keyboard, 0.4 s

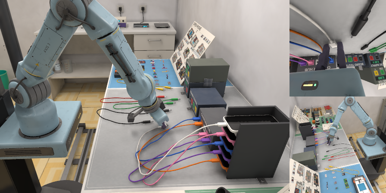R 61 513 716, 38 91 18, -42 0 91, 22. Base. Camera 532, 0 48 87, 100 0 0

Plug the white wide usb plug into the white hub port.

> d1 f4 w1
